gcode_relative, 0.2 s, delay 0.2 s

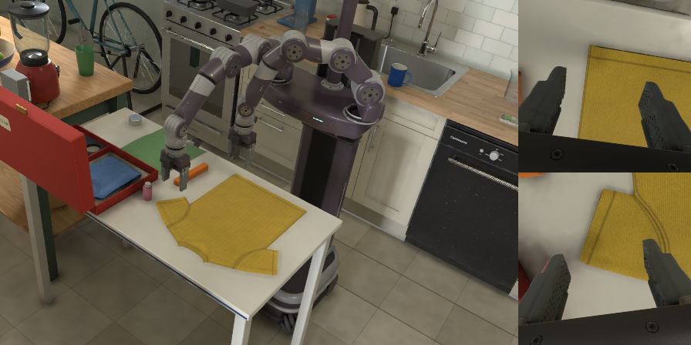R 596 -204 897, 0 0 -100, 0 100 0, 71. L 310 -141 893, 1 0 -100, 0 100 0, 71. Base. Camera 1723 818 2048, -70 -43 -58, -59 80 12

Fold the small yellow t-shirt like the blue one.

T1 G91 G1 X-0.1 Y0.4 Z0.2
